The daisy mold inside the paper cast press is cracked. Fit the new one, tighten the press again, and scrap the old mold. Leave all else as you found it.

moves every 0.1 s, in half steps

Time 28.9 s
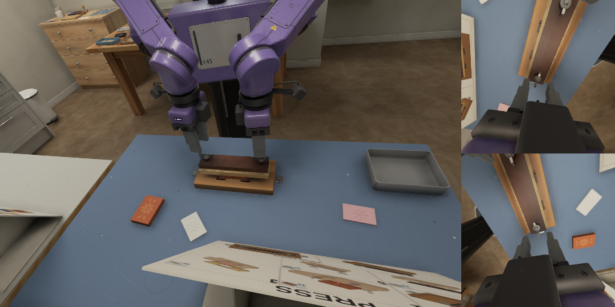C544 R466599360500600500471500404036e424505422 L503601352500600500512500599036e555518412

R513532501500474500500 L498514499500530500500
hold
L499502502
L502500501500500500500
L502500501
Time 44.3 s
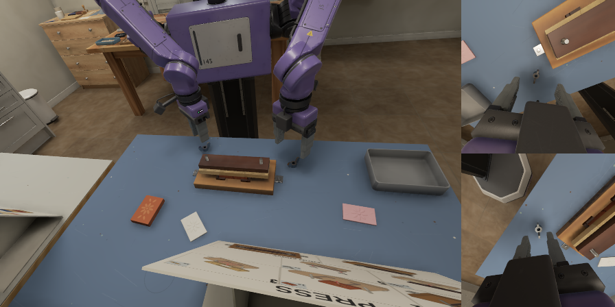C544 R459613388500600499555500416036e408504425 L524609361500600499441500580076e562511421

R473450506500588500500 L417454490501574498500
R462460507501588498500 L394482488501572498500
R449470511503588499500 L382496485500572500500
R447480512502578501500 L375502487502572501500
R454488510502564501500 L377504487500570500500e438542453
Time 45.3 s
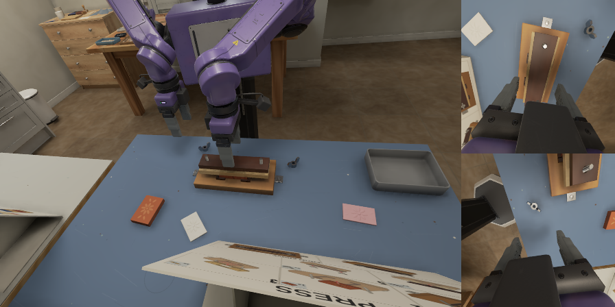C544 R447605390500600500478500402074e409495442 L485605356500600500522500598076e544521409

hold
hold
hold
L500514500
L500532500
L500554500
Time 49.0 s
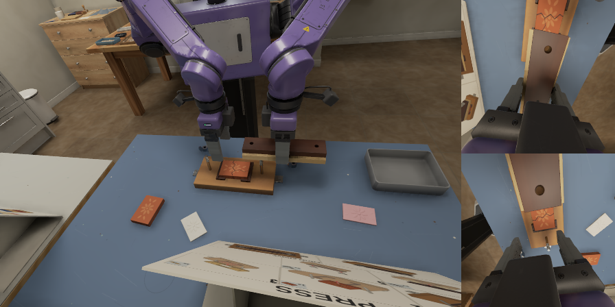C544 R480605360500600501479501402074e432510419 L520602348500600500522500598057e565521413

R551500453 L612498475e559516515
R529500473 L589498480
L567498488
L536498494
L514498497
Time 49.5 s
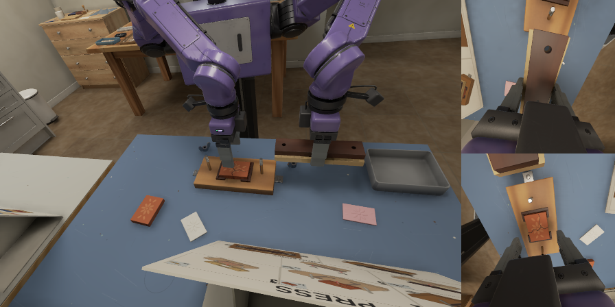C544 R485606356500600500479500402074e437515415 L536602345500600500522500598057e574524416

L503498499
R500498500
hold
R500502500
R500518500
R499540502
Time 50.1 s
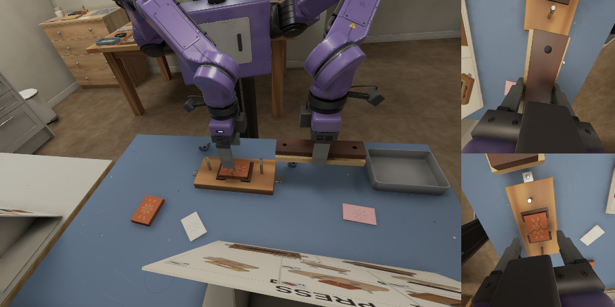C544 R485607356500600500479500402074e437515415 L536602345500600500522500598057e574524416

R499566502
R499580502
R500572500
R500554500
R500530500
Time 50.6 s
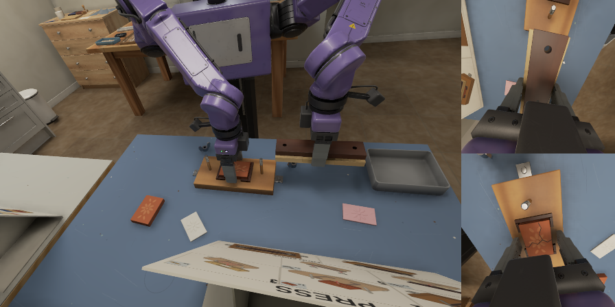C544 R485622356500600500479500402074e440522411 L536602345500600500522500598057e574524416

hold
hold
R500500500500500500460
R500498500500500500460
R500498500500500500460
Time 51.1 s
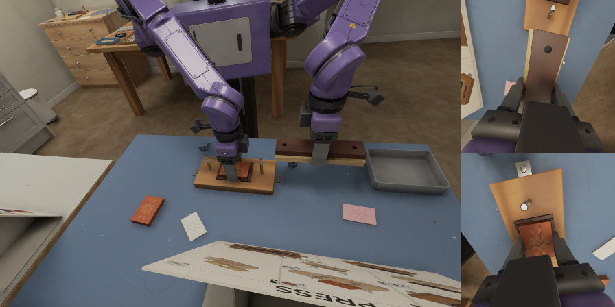C544 R485622356500600500479500402055e440522410 L536602345500600500522500598057e574524416

R498498499500500500490
R500498500500500500490
R500498500500500500490
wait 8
R499482502
R500468504
R506458516
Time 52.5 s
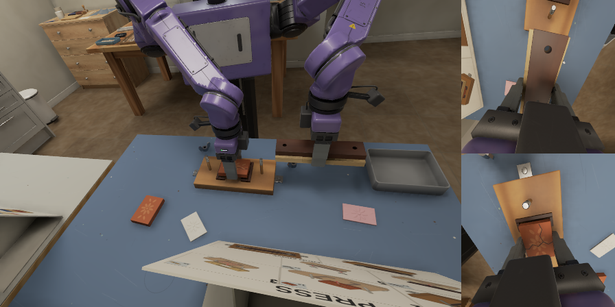C544 R485620356500600500479500402055e440521411 L536602345500600500522500598057e574524416

R512462532
R522472554
R531486573
R537496586e512468533
R537502590e504474526
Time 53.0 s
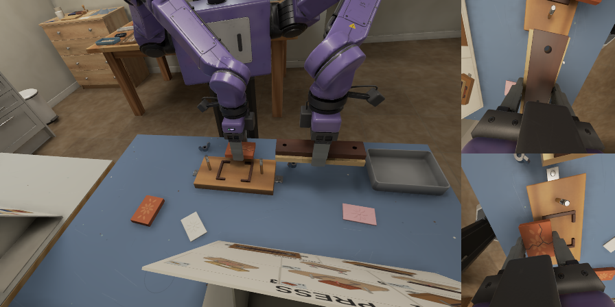C544 R491615370500600500479500402055e441514418 L536602345500600500522500598057e574524416

R533512580500500500500e505484518
R528526567e507498505
R518544543e507514490
R509558524e502528475
R504554511e500532470
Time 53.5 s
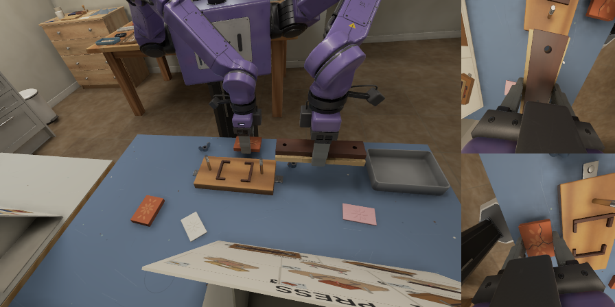C544 R496623381500600500479500402055e442514418 L536602345500600500522500598057e574524416

R500544504e498528475
R499524502
hold
hold
hold
hold
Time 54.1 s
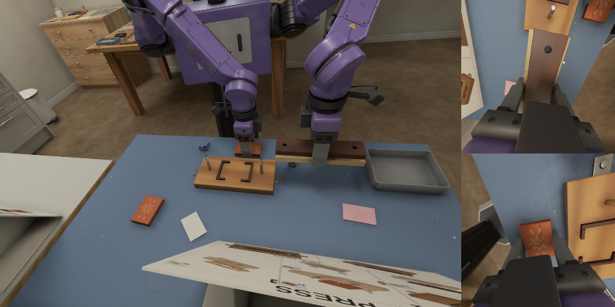C544 R496628381500600500479500402055e442517415 L536602345500600500522500598057e574524416

R500500500500500500519
hold
hold
hold
R500488500
R500470500
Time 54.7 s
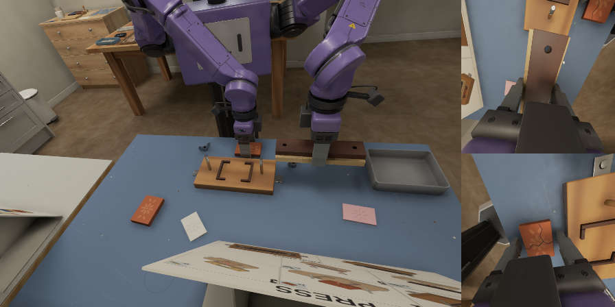C544 R496627381500600500479500402074e442517415 L536602345500600500522500598057e574524416

R500442500
R499414502
R496402498500502500500
R488408493500508500500
R475432482500518500500
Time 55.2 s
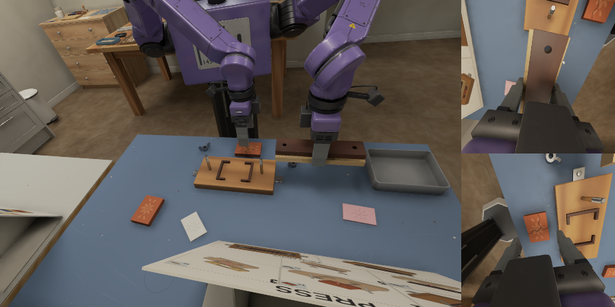C544 R495610381500600499477499403074e437510420 L536602345500600500522500598057e574524416

R453460468502530501500
R431482454502546501500
R411494439500560500500
R399498432500568500500
R393498429500572500500
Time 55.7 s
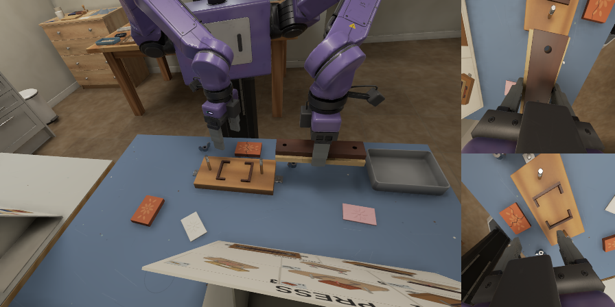C544 R480605370500600500444500417074e430507422 L536602345500600500522500598057e574524416

R392498428500572500500
R390500428500572500500
R391500426500572500500e471512481
R391500426499574502500e473516477
R391500426499574502500e476520476
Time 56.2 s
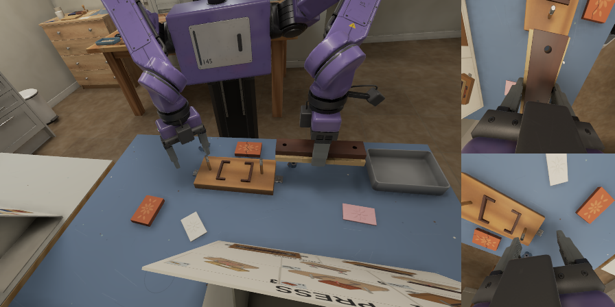C544 R456605353501600500409501459074e423508419 L536602345500600500522500598057e574524416

R392500428499574502500
R393500429500572500500
R397498431500570500500
R405508437499562502500
R421524446499552502500
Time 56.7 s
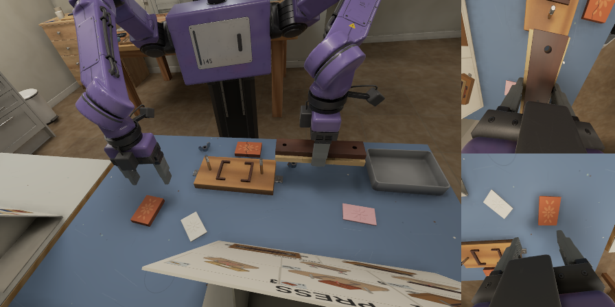C544 R433605337500600501401500513074e419515412 L536602345500600500522500598057e574524416

R443540462497538501500
R468548477
R487542490498508499500
R496526498500502500500
hold
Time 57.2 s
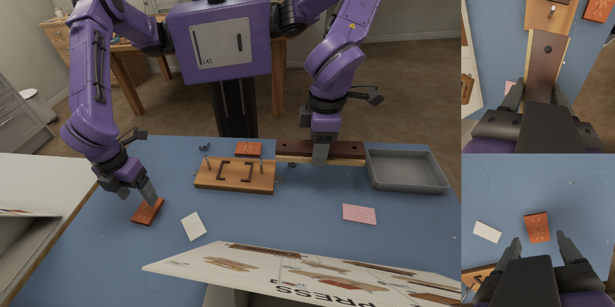C544 R425614332500600500405500530074e417522407 L536602345500600500522500598057e574524416

hold
hold
R502514501
R502532501
R502554501
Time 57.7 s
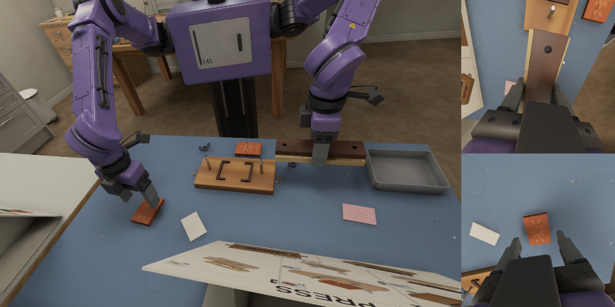C544 R426618332500600500405500530074e418523407 L536602345500600500522500598057e574524416

R500562500
R500558500
R500542500
R500524500
hold
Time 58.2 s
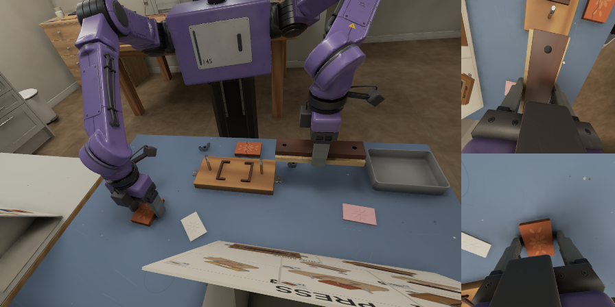C544 R426628332500600500405500530074e418529403 L536602345500600500522500598057e574524416

hold
R500500500499500502460
R499500502500500500460
R499500502500500500460
R500500500500500500490
R500500500500500500490
R500500500500500500490
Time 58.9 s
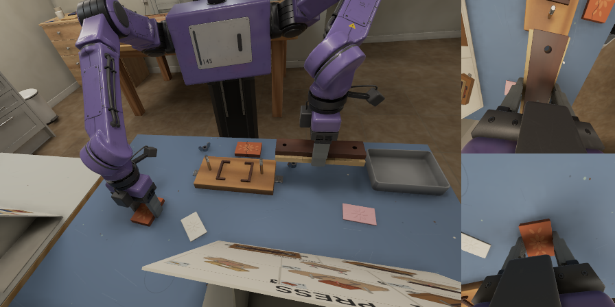C544 R425628332500600500405500530055e418529403 L536602345500600500522500598057e574524416

hold
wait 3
R500482500500490500500
R500460500500480500500
R502428501498462499500
R505406504500450500500
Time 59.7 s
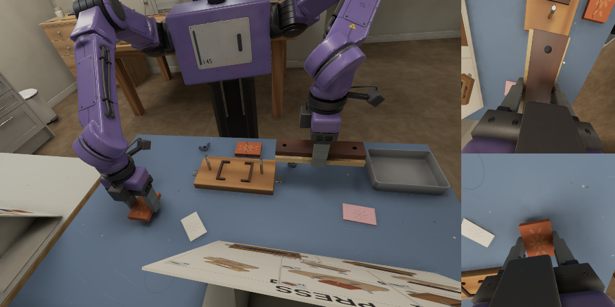C544 R426620332500600499401500515055e417526405 L536602345500600500522500598057e574524416

R518400510500436500500
R537410516502430501500
R563436526500428500500
R586462533500430500500
R604484541500432500500
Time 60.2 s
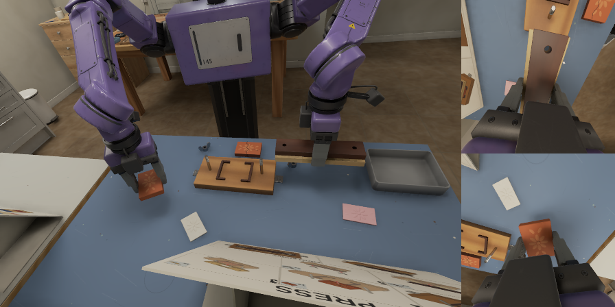C544 R437605337500600499407500463055e416517411 L536602345500600500522500598057e574524416

R612494543502432501500
R616498544500432500500e528492506
R618500545500432500500e529496504
R617500547500432500500
R615498546500432500500
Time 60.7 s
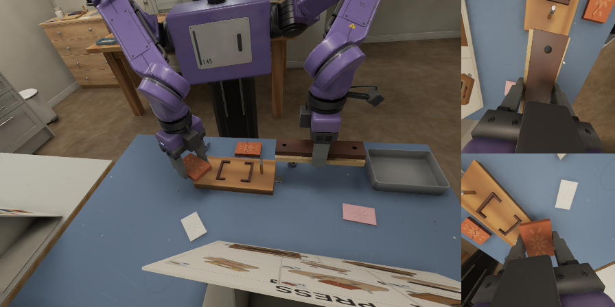C544 R461605346500600499434499425055e423515413 L536602345500600500522500598057e574524416

R613498545500434500500
R608500543501438498500
R591510536501446498500
R570524529501458498500
R543544517500474500500
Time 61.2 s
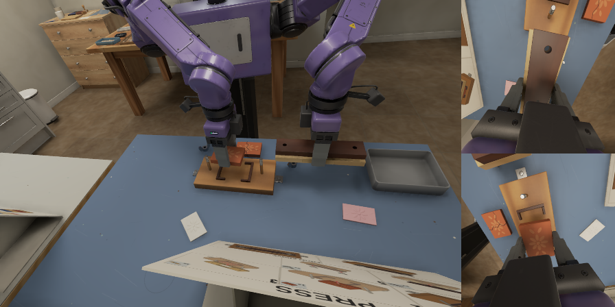C544 R484607355500600500476500403055e431517412 L536602345500600500522500598057e574524416

R523560508
R505564502500496500500
R500556500
R499534502
R499514502
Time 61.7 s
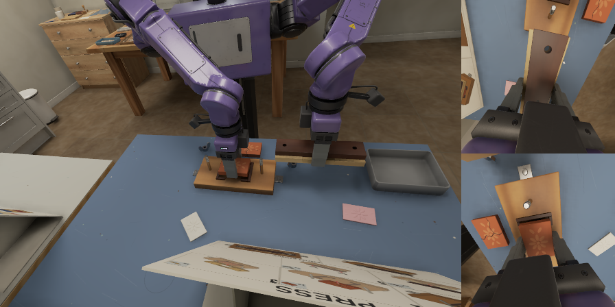C544 R485619356500600500479500402055e435522409 L536602345500600500522500598057e574524416

hold
hold
hold
R498502499
R498504499
R498508499
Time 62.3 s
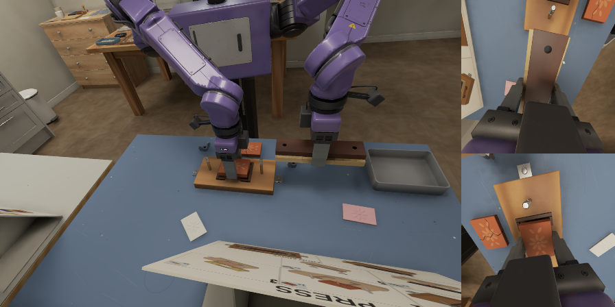C544 R485619356500600500479500402055e435523409 L536602345500600500522500598057e574524416

R500510500
R499512502
R499514502
hold
hold
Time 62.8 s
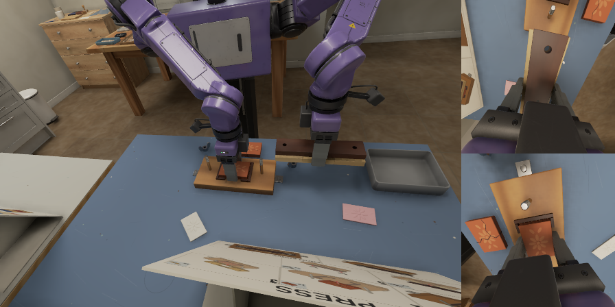C544 R485622356500600500479500402055e435524408 L536602345500600500522500598057e574524416

hold
hold
R500500500500500500515
hold
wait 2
R500490500500496500500
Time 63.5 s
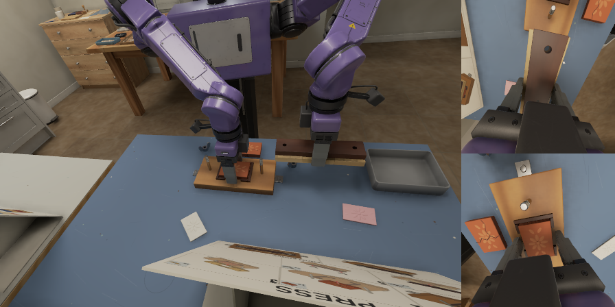C544 R485622356500600500479500402070e435524408 L536602345500600500522500598057e574524416

R500474500500490500500
R500448500500482500500 L490498502
R499426502500474500500 L475498507
R494420508500466500466 L451498513
R485430520500464500500e460466517 L424498519
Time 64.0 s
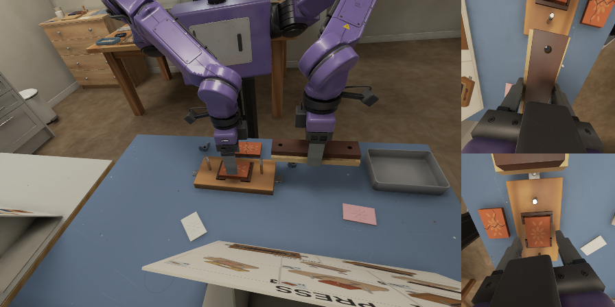C544 R485611356500600500494500400070e432519410 L532602346500600500521500598057e573523415

R472452538500462500500e447464521 L402498525
R456474555500464500500 L388500525
R444490572500460500500 L383500527
R434498587502458501500 L383500527
R428502595502454501500 L385498528e432496485
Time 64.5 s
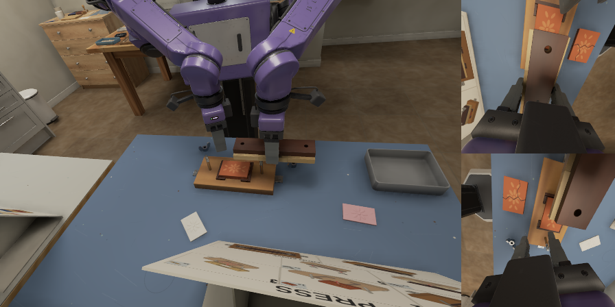C544 R475605368500600499524499403036e418511416 L509602351500600500522500598057e559520412

R427504597502454501500 L385498528e432502485
R433516588502458501500 L395500526
R443536575502464501500 L412504521
R458550556502474501500 L439510515
R477554533502484501500 L464522508
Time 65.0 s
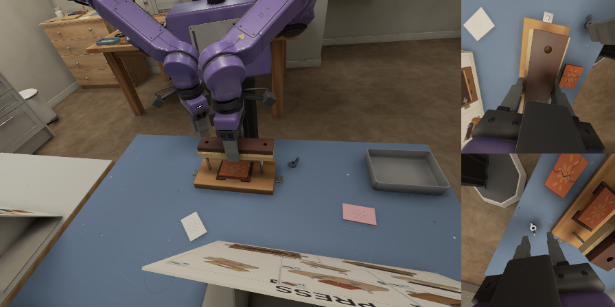C544 R461610386501600499551499414036e403507423 L487603356500600500522500598057e545520409

R489542515 L483524504
R498526505
L500506500
hold
hold
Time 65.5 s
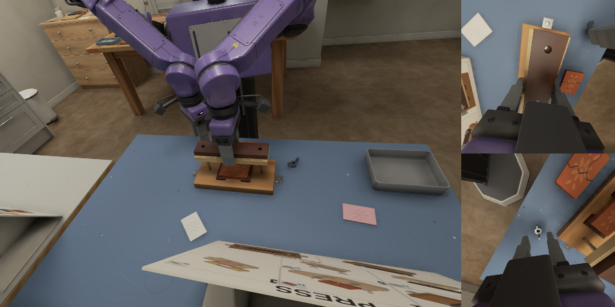C544 R460616388500600500554500416036e403509421 L485606356500600500522500598057e544522409

hold
L500500500
L500504500
L500508500
L502510501
L502512501
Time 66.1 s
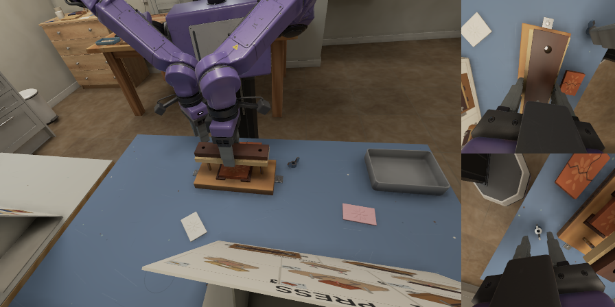C544 R460615388500600500554500416036e403509421 L485608356500600500522500598057e543522408

L502512501
L500508500
hold
hold
hold
L500508500
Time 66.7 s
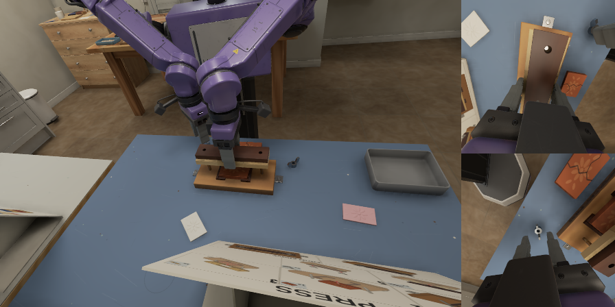C544 R460615388500600500554500416036e403509421 L485609356500600500522500598057e543523408

L500518500
L500528500
L500534500
L499540502
L501540503
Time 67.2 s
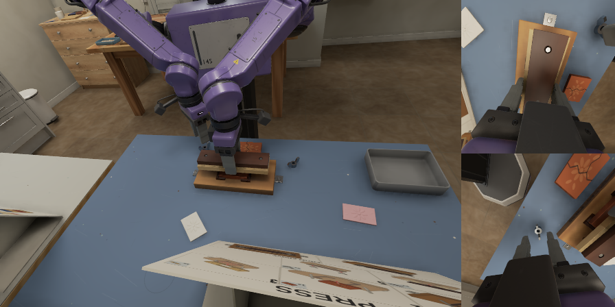C544 R460615388500600500554500416036e403509421 L485616356500600500521500598057e542525406

L499526502
L500512500
hold
hold
hold
L502502501500500500515
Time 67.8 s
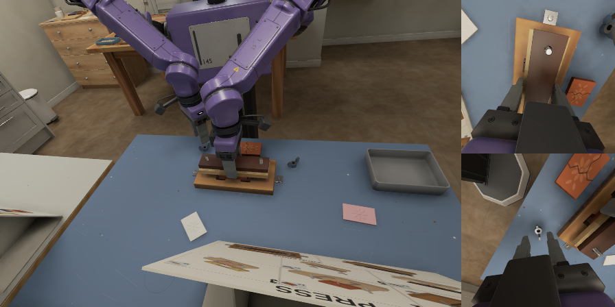C544 R460615388500600500554500416036e403509421 L485619356500600500522500598057e542527406

hold
hold
hold
L500490500500496500500
L500474500500490500500
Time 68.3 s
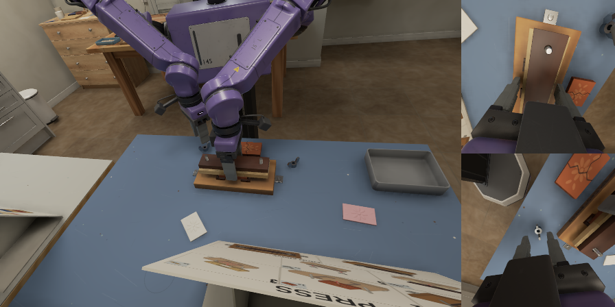C544 R460615388500600500554500416036e403509421 L485619356500600500520500598072e542527406

L500452500500482500500
L502434501500474500500e505470518
L513432501500468500464
L531444505500464500500
L556466507500462500500
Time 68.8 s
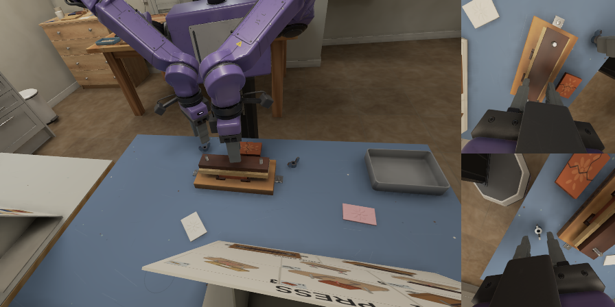C544 R460615388500600500554500416036e403509421 L488606357500600500499500600036e544520410

L580484511500462500500
L598496510500460500500
L613500512502456501500
L616502514502454501500
L614504515503454499500e565480535
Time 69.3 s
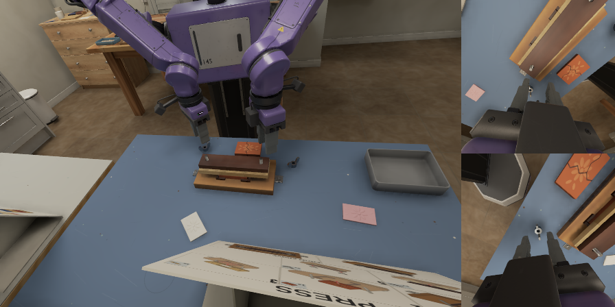C544 R460615388500600500554500416036e403509421 L511605359499600499466500594036e557513417

L604516513501458498500e555490529
L587534510501464498500
L565548507501474498500
L538552503
L516542503500494500500
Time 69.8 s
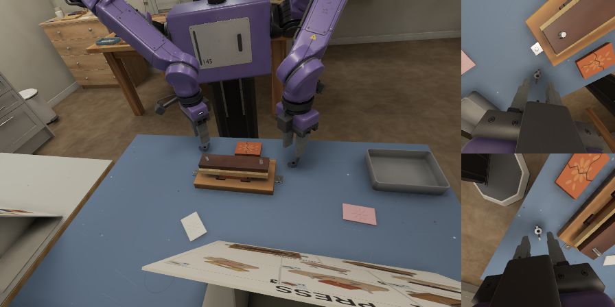C544 R460615388500600500554500416036e403509422 L526613361500600500447500585036e565512421

L505524502500498500500
L502508501
hold
hold
hold
R501514498 L500514500
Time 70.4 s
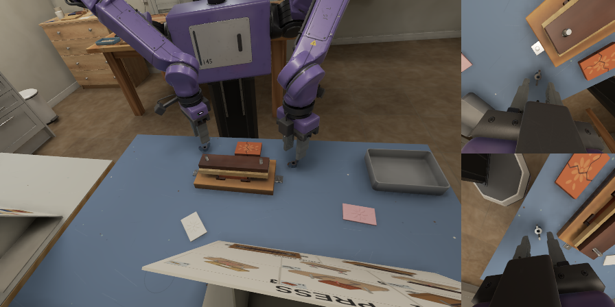C544 R460616388500600500554500416036e403509421 L527615361500600500446500584036e565513420

R501530498 L500530500
R501548498e514520473 L500550500
R499558497e517522470 L499558497
R500552500e518520473 L498554499
R500540500e515516480 L500540500
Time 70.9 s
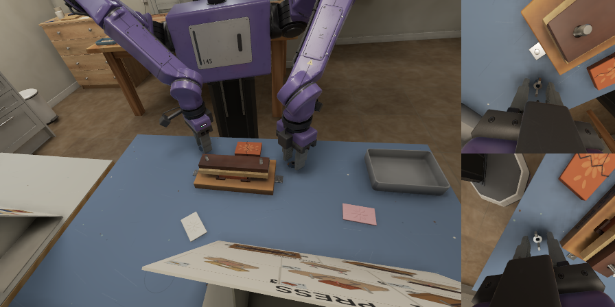C544 R460626387500600500554500416036e406512416 L527626361500600500446500584036e563517415

R499522502e508508491 L502522501
Re503504497
L500502500
R500500500500500500464 L500500500500502500464
hold
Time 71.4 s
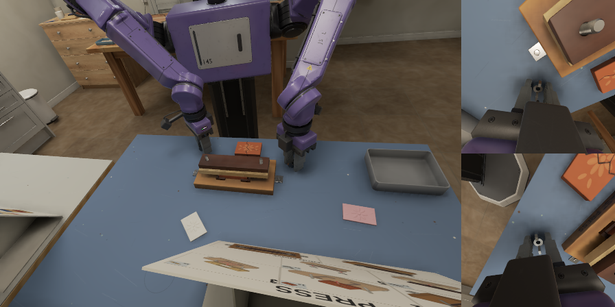C544 R460628388500600500554500416028e407514415 L527628361500600500446500584028e563519414

hold
hold
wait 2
R500482500 L499484502
R500462500 L499466502
R500432500 L499438502
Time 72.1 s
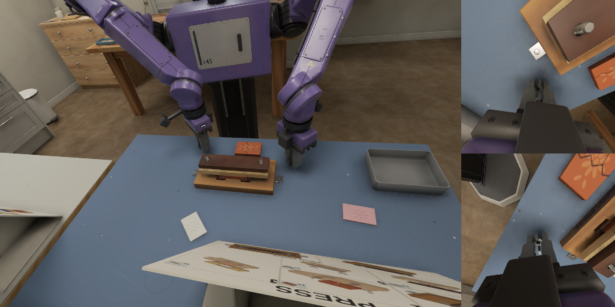C544 R460624387500600500554500416017e406512417 L527625361500600500447500585017e563517415

R500412500 L497416501
R501400492 L492404499500498500500e511466535
R507404479 L483406495e502472529
R512424453 L463422486e484482512
R518448429 L442442477e463492495
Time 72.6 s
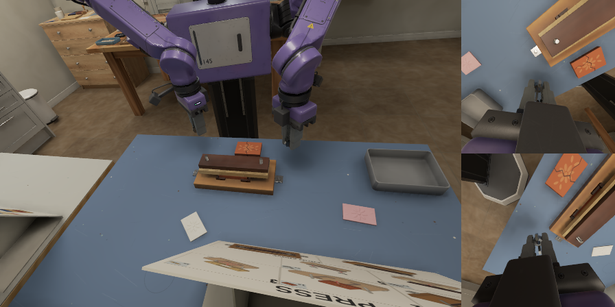C544 R461604383500600500554500416017e401507424 L523605360500600500446500584017e564511422

R521474407 L422466468e444502478
R523490397 L412486466e436512467
R522500405 L418500468e438518466
R519506421 L431506474e449520471
R513516447 L453516484
